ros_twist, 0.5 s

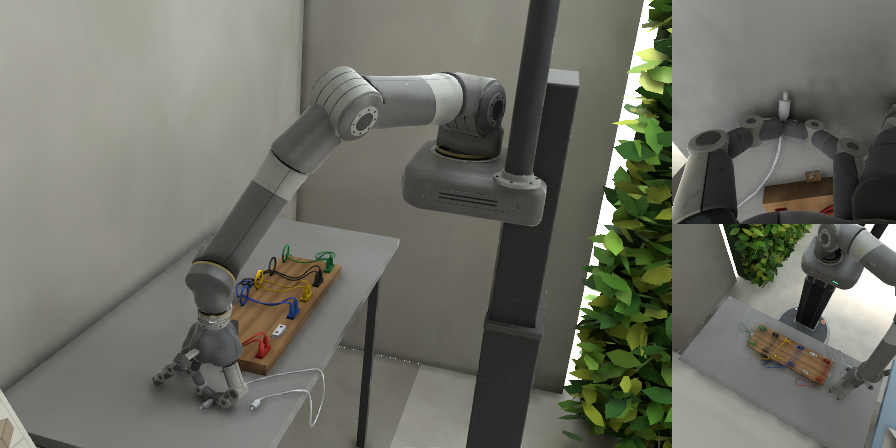R 444 428 4, 0 0 -100, 96 -27 0, 0, tips 0 -12 158, 30 125 157, 0 8 160, -30 124 157. Base. Camera -93 1482 851, 26 -89 -37, -95 -30 6

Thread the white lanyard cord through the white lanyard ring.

twist: {linear: {x: 0.001, y: 0.002, z: 0.011}, angular: {x: 0.00, y: 0.00, z: 0.00}}
gripper: {position: 0.000}
thumb: {thumb_x: 0.000, thumb_y: 0.045, thumb_z: -0.037}
index: {index_x: 0.000, index_y: -0.017, index_z: 0.015}
middle: {middle_x: 0.000, middle_y: -0.066, middle_z: -0.065}
ring: {ring_x: 0.000, ring_y: -0.019, ring_z: 0.017}
cmd_vel: {linear: {x: 0.000, y: 0.000}, angular: {z: 0.000}}
